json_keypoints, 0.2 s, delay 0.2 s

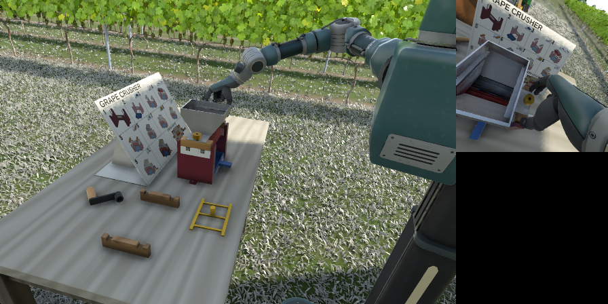R 606 -202 968, -2 16 -99, 99 12 0, 64, tips 15 8 125, 24 86 125, 6 86 126, -10 41 62, -22 40 56. Base. Camera 145 640 1325, 38 -79 -48, -88 -47 8
{"arm": {"points": [608.1, -221.5, 1086.1, 564.4, -207.2, 967.6, 647.3, -196.9, 967.8], "thumb": [14.9, 7.7, 124.7], "index": [23.5, 86.5, 125.4], "middle": [6.0, 85.9, 125.5], "ring": [-9.9, 40.9, 62.2], "little": [-21.8, 39.9, 56.2]}, "base": [0.0, 0.0, 0.000]}

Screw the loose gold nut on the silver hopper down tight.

{"arm": {"points": [599.8, -226.1, 1089.7, 542.5, -228.8, 970.9, 643.6, -186.2, 971.8], "thumb": [14.7, -4.7, 124.4], "index": [23.5, 99.5, 125.4], "middle": [6.0, 98.9, 125.5], "ring": [-9.9, 41.0, 65.8], "little": [-22.0, 40.4, 57.5]}, "base": [0.1, 0.0, 0.001]}
